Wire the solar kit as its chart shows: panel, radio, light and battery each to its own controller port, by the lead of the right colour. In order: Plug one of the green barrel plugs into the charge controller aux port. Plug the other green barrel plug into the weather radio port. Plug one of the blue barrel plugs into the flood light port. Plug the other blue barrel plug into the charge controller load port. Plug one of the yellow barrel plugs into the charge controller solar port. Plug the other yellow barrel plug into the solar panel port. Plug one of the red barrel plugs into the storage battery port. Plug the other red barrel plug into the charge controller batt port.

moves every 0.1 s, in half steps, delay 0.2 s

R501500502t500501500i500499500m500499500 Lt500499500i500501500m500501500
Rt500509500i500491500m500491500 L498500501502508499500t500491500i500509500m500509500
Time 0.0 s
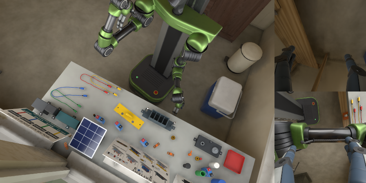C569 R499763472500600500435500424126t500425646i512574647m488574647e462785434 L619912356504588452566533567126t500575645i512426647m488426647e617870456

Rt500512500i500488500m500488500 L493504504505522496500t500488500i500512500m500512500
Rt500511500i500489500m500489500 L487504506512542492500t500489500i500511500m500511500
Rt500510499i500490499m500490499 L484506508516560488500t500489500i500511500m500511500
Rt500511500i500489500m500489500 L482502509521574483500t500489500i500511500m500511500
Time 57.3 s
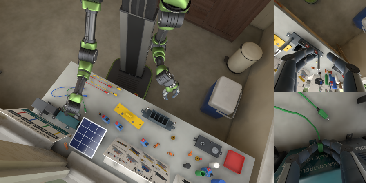C569 R414845327512598485587483454014t500484645i512516647m488515645e440773411 L578812357508596475598497517034t500526646i512475647m488475647e556789449

R500494504m500503500
R504474518500498500500m500503500
R510454538501492502500
R524450557504468507500i500502500m500500501
R538462568504440513500t500495500i500506500m500503501
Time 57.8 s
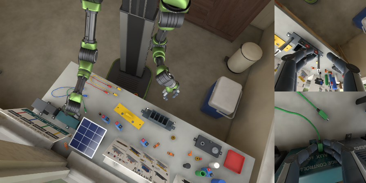C569 R414842329512598485588483455016t500483645i512516647m488518645e441775414 L578812357508597475598497517034t500526646i512475647m488475647e556789449

R555486567506420517500t500491501i500509500m500506501
R565510560505412520500
R560530544503418519500
R545542529499428516500m500502500
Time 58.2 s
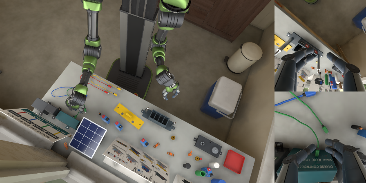C569 R422838339508599492599491490029t500476645i512523647m488523646e447783428 L578812357508596475598497517034t500526646i512475647m488475647e556789449

R528546517499446512500t500499500
R515544508499464507500t500499500
R506530504
R502516504498492501500
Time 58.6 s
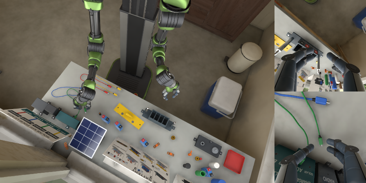C569 R428845343503600494597499524033t500474646i512525647m488525646e450787437 L578812357508597475598497517034t500526646i512475647m488475647e556789449

hold
hold
hold
hold
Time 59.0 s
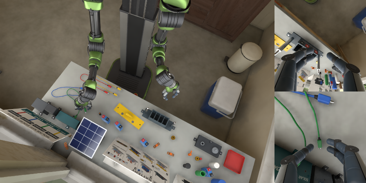C569 R428848343503600493596499528034t500474646i512525647m488525646e450787438 L578812357508597475598497517034t500526646i512475647m488475647e556789449

hold
R500514500501498502500t500501500i500498500
R499526498t500508498i500494498m500495499
R499532498t500504500i500496500m500497500
R497528499498498501500t500506498i500495499m500495499
R498518501t500513495i500489497m500489497
